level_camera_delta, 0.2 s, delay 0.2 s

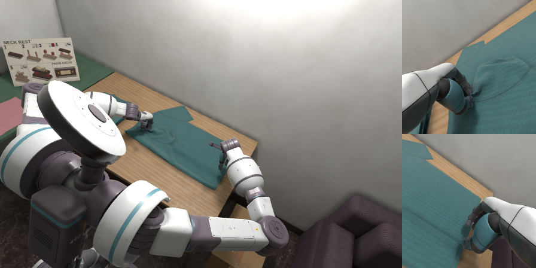R 305 1151 876, -9 98 -16, 47 18 86, 36, tips 21 30 153, 30 86 155, 6 86 155. L -170 1217 1154, 0 100 1, -48 0 -88, 2, tips 23 -52 148, 29 -72 152, 6 -77 153. Base. Camera 2027, 11 72 69, 99 -15 0

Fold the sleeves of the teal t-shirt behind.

R500500500500500500499t500500500i500499500m500499500 L499500498500500500498t501487496i500510498m500508498 B500500500
